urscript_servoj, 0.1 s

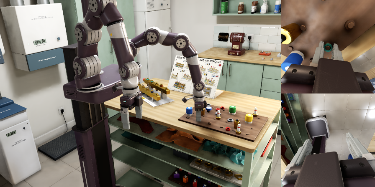R joints 13 15 18 129 0 18 -13, 330 -249 268, 0 0 -100, 0 -100 0, 94. L joints 18 62 29 74 0 14 3, 446 317 31, 1 1 -100, 36 -93 0, 24. Torso joints 908. Base. Camera 842 -1028 759, -48 80 -37, 87 49 -6
servoj([0.2209, 0.2642, 0.3165, 2.2429, 0.0010, 0.3185, -0.2219]) # right
rq_move(0) # right
servoj([0.3204, 1.0868, 0.5063, 1.2870, -0.0044, 0.2478, 0.0507]) # left
rq_move(190) # left
set_torso([0.908])
set_base([0.000, 0.000, 0.0000])

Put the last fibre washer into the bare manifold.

servoj([0.3222, 1.0697, 0.5086, 1.3001, -0.0049, 0.2498, 0.0493]) # left
rq_move(255) # left
set_base([0.000, 0.000, -0.0003])
